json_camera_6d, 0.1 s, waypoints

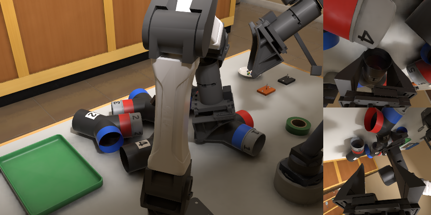R 229 -93 869, -77 57 28, -11 32 -94, 75. L 97 59 896, 22 83 51, 10 -54 83, 61. Camera 545, 0 -85 -53
{"right": {"position": [0.229, -0.093, 0.869], "rotation": [0.628, 0.757, 0.180, -0.112, 0.317, -0.942], "gripper": 0.075}, "left": {"position": [0.097, 0.059, 0.896], "rotation": [-0.971, 0.131, 0.201, 0.099, -0.543, 0.834], "gripper": 0.061}}

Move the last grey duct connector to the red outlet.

{"right": {"position": [0.229, -0.093, 0.869], "rotation": [0.627, 0.757, 0.180, -0.112, 0.317, -0.942], "gripper": 0.075}, "left": {"position": [0.096, 0.056, 0.890], "rotation": [-0.971, 0.132, 0.199, 0.097, -0.544, 0.834], "gripper": 0.051}}
